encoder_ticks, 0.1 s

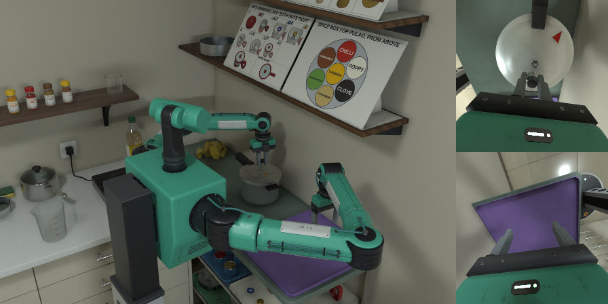R joints 93 55 -87 115 -86 94 -21, 519 -259 1115, -1 0 -100, -99 16 1, 85. L joints 88 43 -84 88 89 -94 119, 659 262 1091, 0 -1 -100, 96 -26 0, 23. Torso joints 723. Base. Camera -579 -1161 2109, 53 72 -46, 81 -59 0
3109,2679,1053,3357,1071,3119,1810,85,3051,2537,1087,3045,3055,982,3405,23,723,0,0,2048

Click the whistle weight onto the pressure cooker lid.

3109,2679,1053,3357,1071,3119,1809,85,3049,2548,1089,3028,3050,980,3378,0,723,0,0,2048
